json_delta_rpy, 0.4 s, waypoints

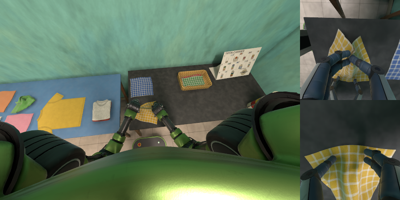R 413 -101 22, -2 0 -100, -100 8 2, 67, tips 0 -43 146, 12 41 147, -12 41 147. L 425 73 93, -2 0 -100, 100 -6 -2, 0, tips 0 7 142, 12 -7 144, -12 -5 144. Base. Camera 94 -7 962, 43 -5 -90, -11 -99 0

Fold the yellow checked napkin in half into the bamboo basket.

{"right": {"position": {"x": -0.1, "y": 0.2, "z": -4.4}, "grip": 0.54, "index": {"index_x": 0.0, "index_y": 0.4, "index_z": 0.0}, "middle": {"middle_x": 0.0, "middle_y": 0.4, "middle_z": 0.0}}, "left": {"position": {"x": -0.2, "y": 0.0, "z": 0.0}, "thumb": {"thumb_x": 0.0, "thumb_y": -4.5, "thumb_z": -2.0}, "index": {"index_x": 0.0, "index_y": 4.3, "index_z": -1.7}, "middle": {"middle_x": 0.0, "middle_y": 3.2, "middle_z": -1.8}}, "base": {"forward": -0.1, "left": 0.0, "turn_left": 0.0}}
